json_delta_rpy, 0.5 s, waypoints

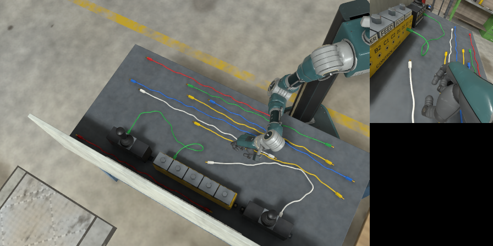R 226 -539 100, 17 -21 -96, -75 -66 0, 15, tips 17 26 106, 17 68 108, 7 44 75, -10 40 66, -21 39 60. Base. Camera 704 -775 1760, -39 1 -92, 23 97 -9

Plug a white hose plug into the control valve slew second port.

{"arm": {"position": {"x": -10.8, "y": -97.4, "z": -15.3}, "rotation": {"roll": 0.2, "pitch": -0.1, "yaw": -33.1}, "thumb": {"thumb_x": 0.0, "thumb_y": -0.1, "thumb_z": 0.0}, "index": {"index_x": 0.0, "index_y": 0.1, "index_z": 0.0}, "middle": {"middle_x": 0.0, "middle_y": 0.0, "middle_z": 0.1}, "ring": {"ring_x": -0.1, "ring_y": 0.1, "ring_z": 0.0}, "little": {"little_x": 0.2, "little_y": -0.1, "little_z": 0.0}}, "base": {"forward": -0.1, "left": -0.1, "turn_left": 0.0}}
